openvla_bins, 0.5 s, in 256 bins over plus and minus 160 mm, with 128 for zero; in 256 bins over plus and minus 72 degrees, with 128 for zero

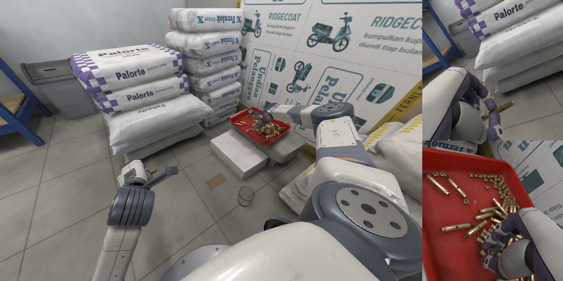R 320 -80 933, 0 72 69, 20 -68 71, 4, tips 14 37 124, 23 56 126, 6 56 126, -10 42 59, -22 40 54. L -220 122 498, -3 37 93, 64 72 -26, 0, tips 18 -34 107, 19 -50 108, 7 -45 63, -10 -43 56, -22 -41 51. Base. Head -32 44. Camera 833, 0 -72 -69

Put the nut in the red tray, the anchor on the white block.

126 138 128 128 128 128 0 128 128 128 128 128 128 128 128 128 128 128 128 128 128 128 128 128 128 128 128 128 0 128 128 128 128 128 128 128 128 128 128 128 128 128 128 128 128 128 128 128 128
